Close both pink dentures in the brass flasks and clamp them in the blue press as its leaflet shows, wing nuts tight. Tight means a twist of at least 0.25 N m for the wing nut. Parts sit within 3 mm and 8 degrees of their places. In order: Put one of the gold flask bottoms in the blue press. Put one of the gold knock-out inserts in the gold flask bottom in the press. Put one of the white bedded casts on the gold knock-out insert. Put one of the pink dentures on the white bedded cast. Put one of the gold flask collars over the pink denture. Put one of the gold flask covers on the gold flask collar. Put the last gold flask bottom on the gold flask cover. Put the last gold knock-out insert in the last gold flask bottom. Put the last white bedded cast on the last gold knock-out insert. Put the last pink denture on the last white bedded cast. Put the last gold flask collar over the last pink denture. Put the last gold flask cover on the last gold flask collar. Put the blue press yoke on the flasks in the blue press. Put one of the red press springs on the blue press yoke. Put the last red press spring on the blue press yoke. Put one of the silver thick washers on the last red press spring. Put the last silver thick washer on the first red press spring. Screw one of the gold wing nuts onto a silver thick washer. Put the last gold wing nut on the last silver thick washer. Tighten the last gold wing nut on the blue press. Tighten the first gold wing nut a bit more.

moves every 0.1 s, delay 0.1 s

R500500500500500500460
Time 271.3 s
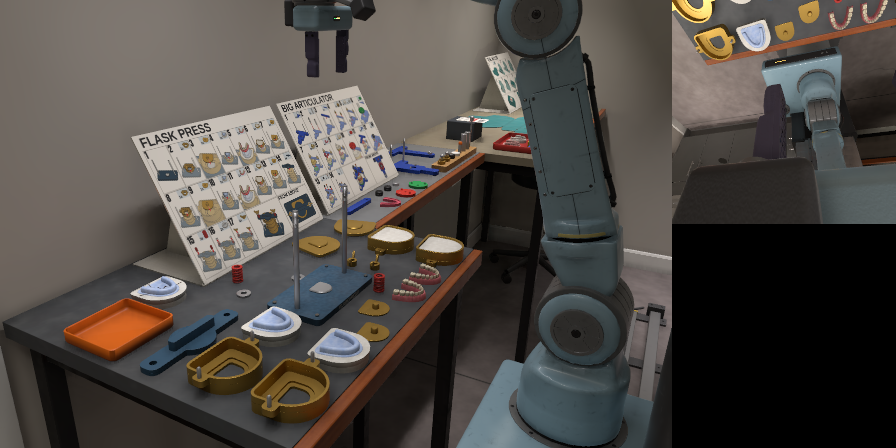C521 R493523473500600500552500586072e563501445

R499504498500500500460
R498509494500500500460
R497517487500502500460
R495526480500505500470
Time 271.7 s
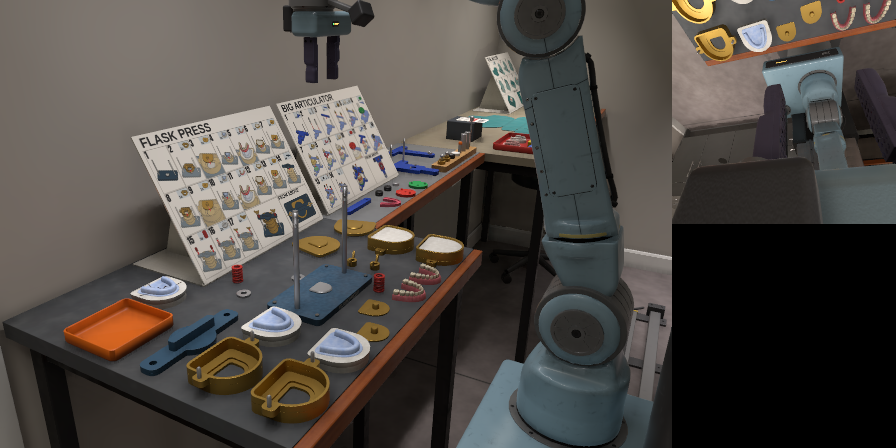C521 R493526472500600500552500585041e564501444

R493534474500511500500
R492540471500520500500
R492543469500527500500
R492543469500530500500
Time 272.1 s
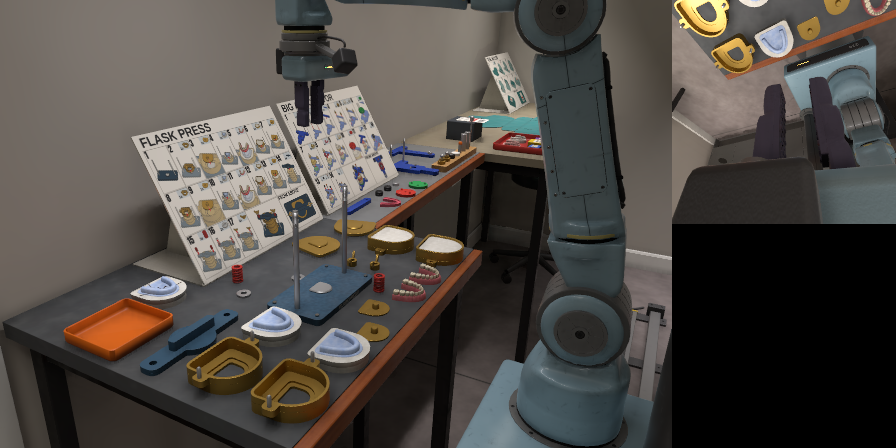C521 R490542460500600500570500572018e567500440

R492541469500531500500e498500489
R492542470500533500500
R492544468500534500500
R492544469500533500500
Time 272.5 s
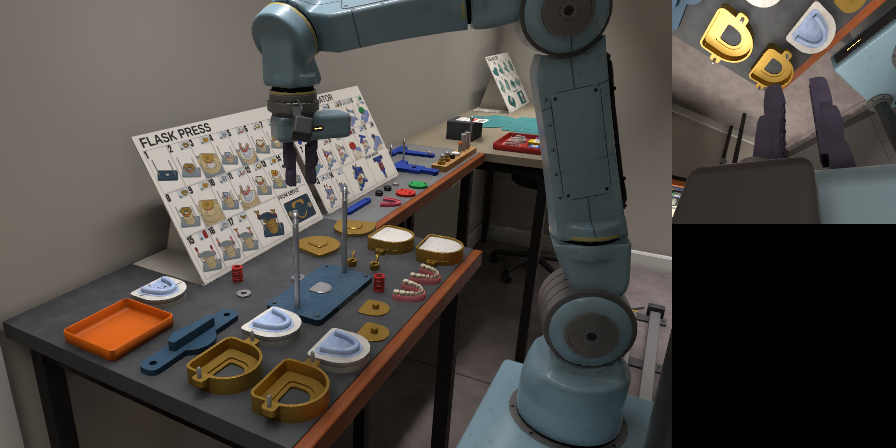C521 R486560447500600500595500532018e566500436

R492541470500532500500
R492543469500533500500
R491543469500533500500
R491544469500530500500
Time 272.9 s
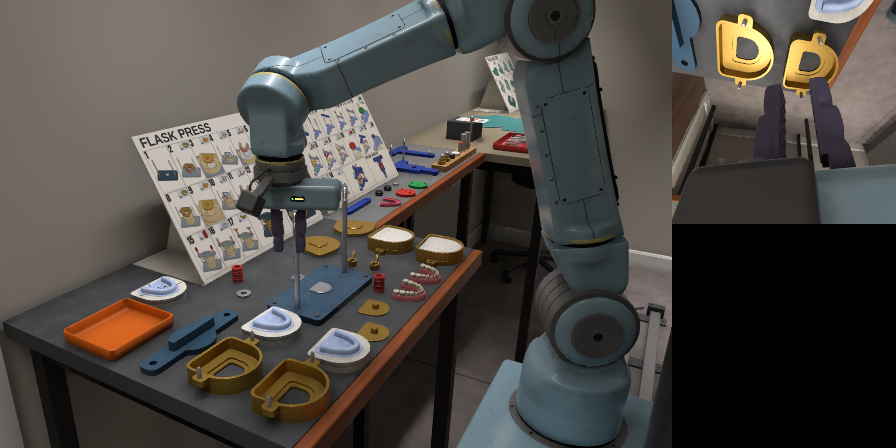C521 R483579434501600500599499484018e560501434

R491546468500524501500
R492545470500517501500
R494540475499509500500
R495532482
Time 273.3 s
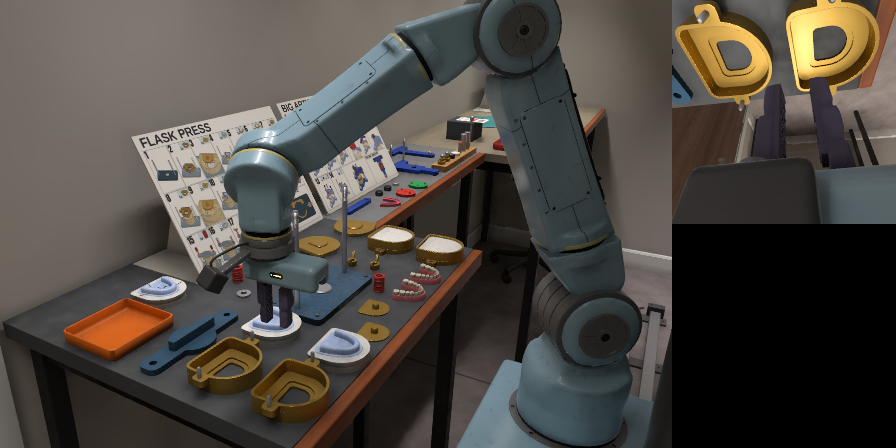C521 R479598421500600500589500454018e549505430

R498522491
R499513497
hold
R500502500
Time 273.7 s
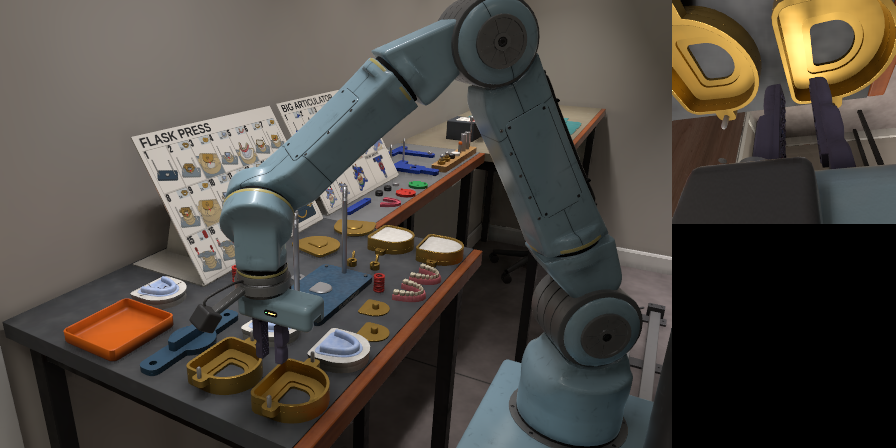C521 R478607417500600500588500453018e543508428

R500500500
hold
R500502500
R499508501
R498515502
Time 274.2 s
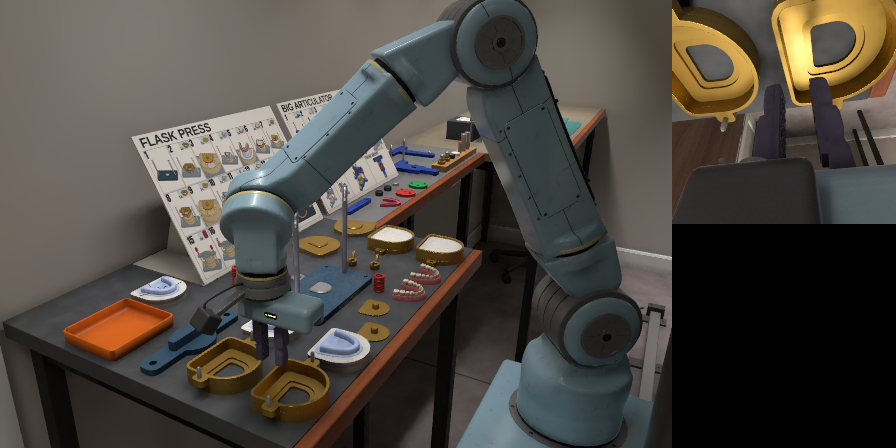C521 R478608417500600500588500453018e542508428

R499521501
R501521500
R501517499
R502510499500500500482
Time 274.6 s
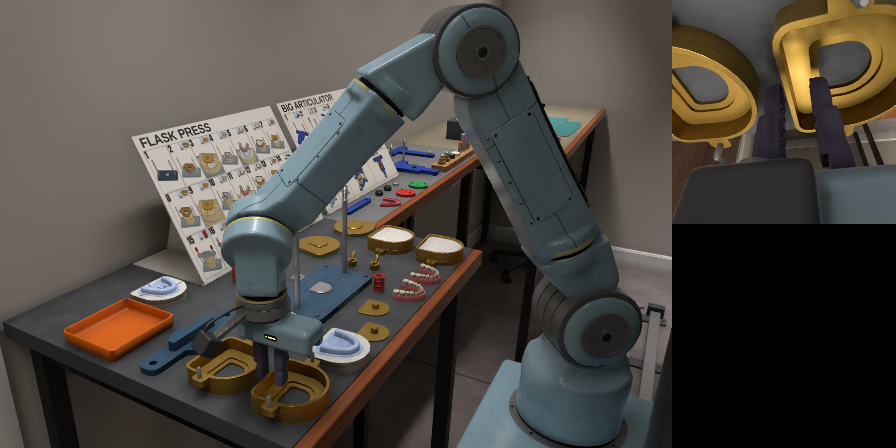C521 R478616418500600500588500453018e537511427

R501505499
R500501500
hold
hold
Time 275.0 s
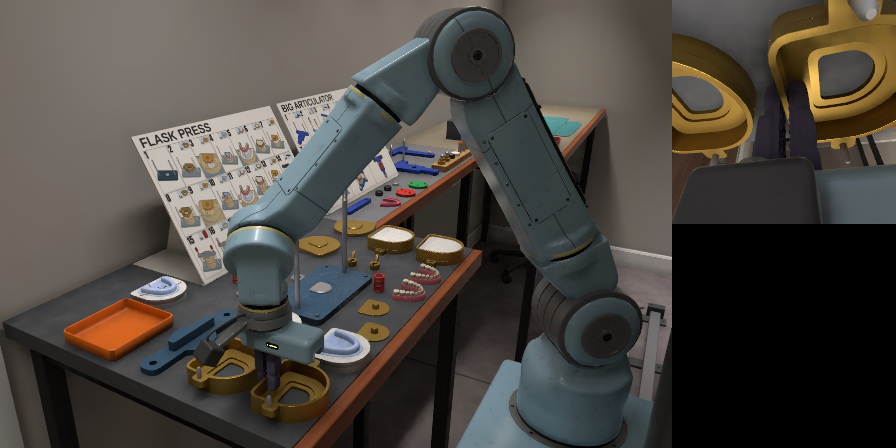C521 R478618417500600500588500453004e536512427

hold
R500497500
R500490500
R498481503
R493476509
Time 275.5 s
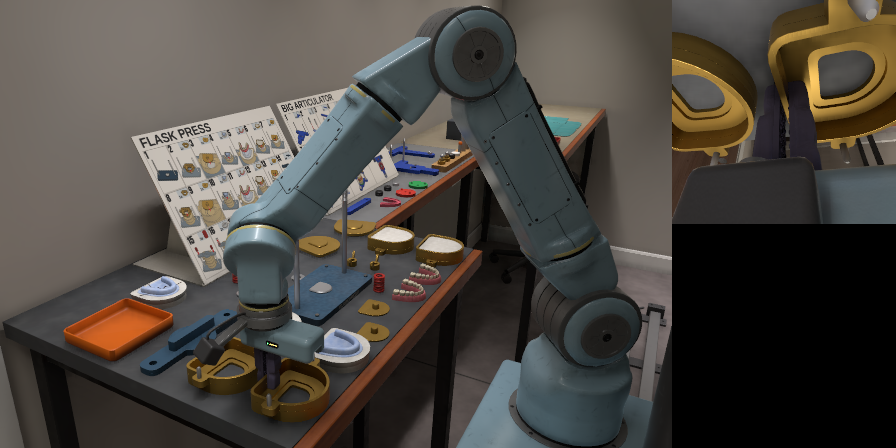C521 R478617417500600500588500453004e537511427

R486473520
R478471534
R472472546500501500500
R470477553
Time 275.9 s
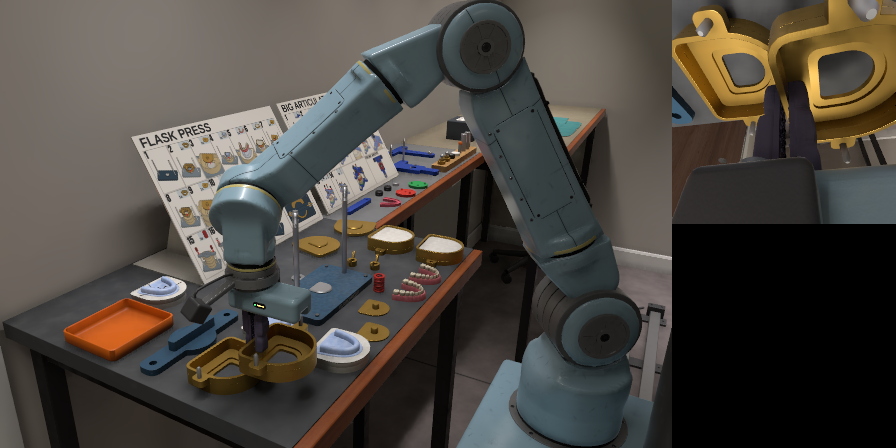C521 R472606426500600500588500453004e539510431

R472480557500502500500
R475485560
R480489563500501500500
R487495565500501500500
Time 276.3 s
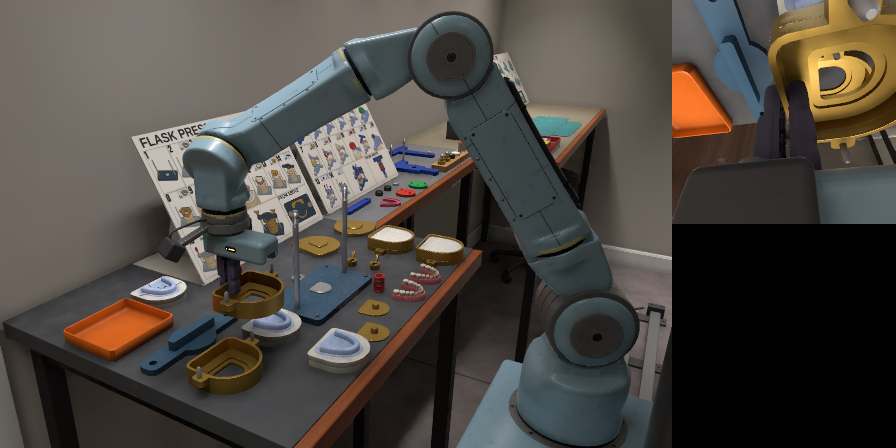C521 R460597450500600500588500452004e534513440

R495500564500502500500
R505505564e496510532
R517509558
R531511547500501500500
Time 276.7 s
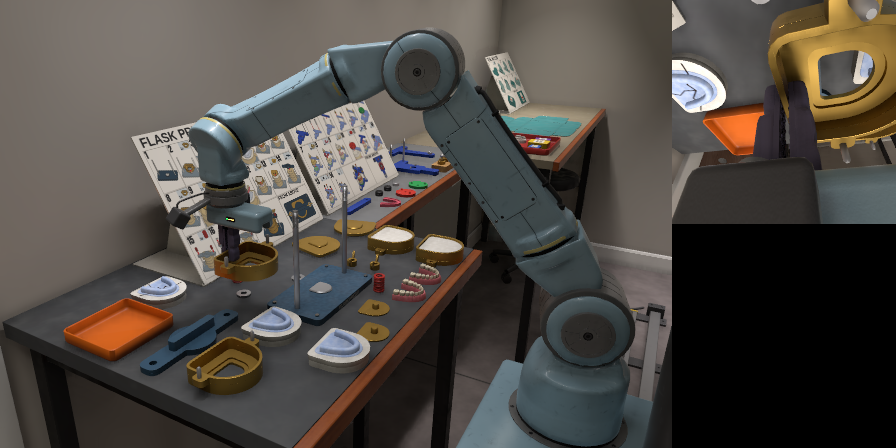C521 R458597478500600500587500450004e529518452

R541513530
R550514514499501499500
R550515504
R539513498
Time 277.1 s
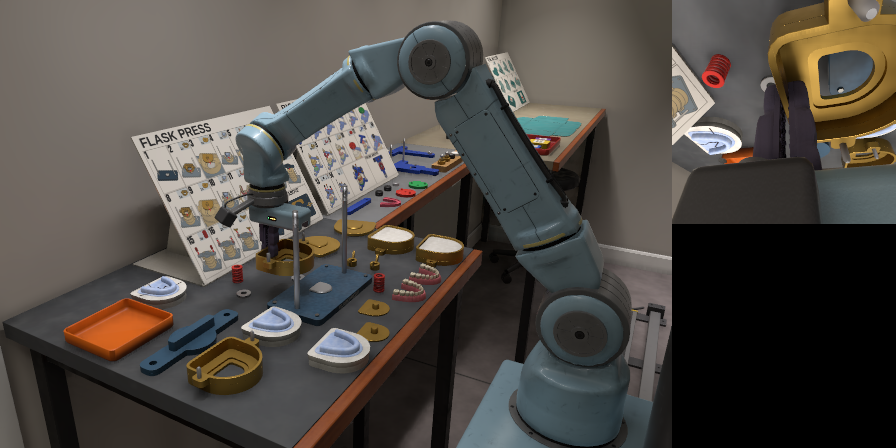C521 R474604493499600500586501449004e538515458

R523513497
R510513498
R503511500
hold
